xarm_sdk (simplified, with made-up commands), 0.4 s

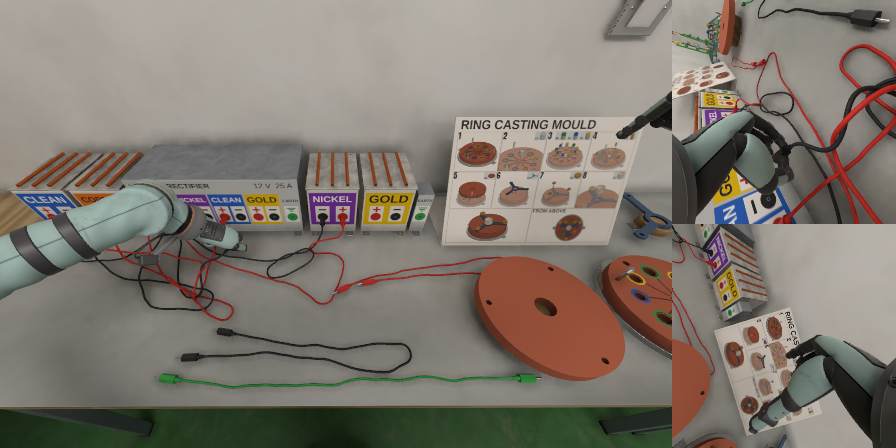R 470 -410 343, 11 -27 -96, 93 36 0, 61, tips 13 -11 103, 13 89 104, 5 37 63. L 550 237 55, 43 18 -88, 0 98 20, 0, tips 9 -31 89, 16 -47 92, 6 -38 52. Base. Head 0 34. Camera 184 0 507, 70 0 -72, 0 -100 0
right.set_servo_cartesian([470.2, -409.7, 343.5, 180.0, 17.1, 111.3])
right.set_gripper_position(642)
right.move_thumb(12.8, -10.6, 103.2)
right.move_index(13.0, 88.9, 103.9)
right.move_middle(5.0, 36.8, 62.5)
left.set_servo_cartesian([549.7, 237.0, 55.0, 167.1, 25.0, 174.7])
left.set_gripper_position(0)
left.move_thumb(9.3, -31.3, 88.9)
left.move_index(15.9, -47.2, 92.0)
left.move_middle(5.6, -38.4, 52.4)
base.move(0.0, 0.0, 0.0)
head.move(0.0, 34.4)

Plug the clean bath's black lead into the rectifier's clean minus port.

right.set_servo_cartesian([470.4, -409.8, 343.3, 180.0, 17.1, 111.3])
right.set_gripper_position(638)
right.move_thumb(12.6, -10.3, 103.3)
right.move_index(13.4, 89.0, 104.2)
right.move_middle(4.8, 36.4, 63.2)
left.set_servo_cartesian([549.9, 237.4, 54.9, 167.2, 25.0, 174.9])
left.move_thumb(17.6, -43.1, 83.1)
left.move_index(18.1, -34.3, 83.6)
left.move_middle(5.6, -38.4, 50.9)
